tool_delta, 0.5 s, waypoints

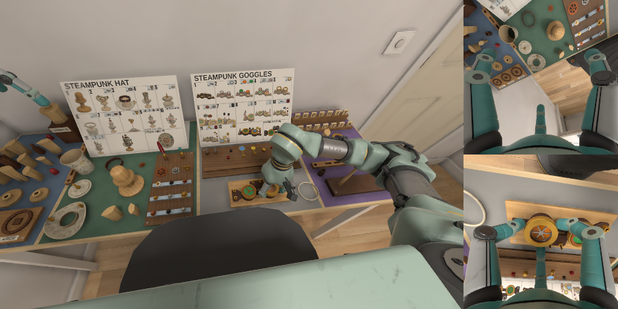R 139 536 270, 0 100 0, -96 0 27, 58, tips 0 -37 146, 31 19 147, -32 19 147. L -473 204 288, 0 100 0, 99 0 14, 142, tips 0 82 147, 71 -41 147, -71 -41 147. Base. Head -8 52. Camera 1388, 0 79 61, 100 0 0

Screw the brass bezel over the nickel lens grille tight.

R501500487500500477504t500499500i503501500m498500500 L500500500500500500500 B500500500
